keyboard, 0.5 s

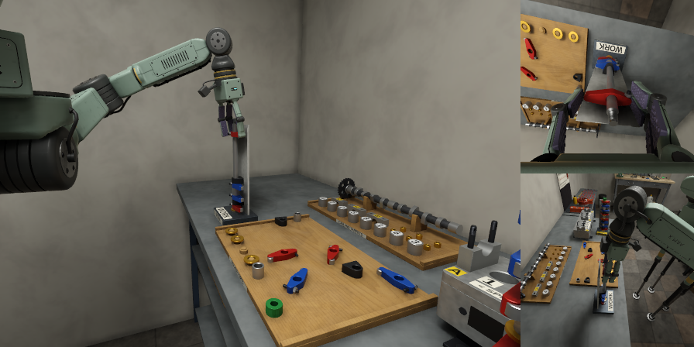R -77 48 838, 14 99 9, -52 0 85, 76. Base. Camera 327, 0 21 98, 100 0 0

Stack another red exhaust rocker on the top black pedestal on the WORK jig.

> a2 f53 s1 i9 l15 x4
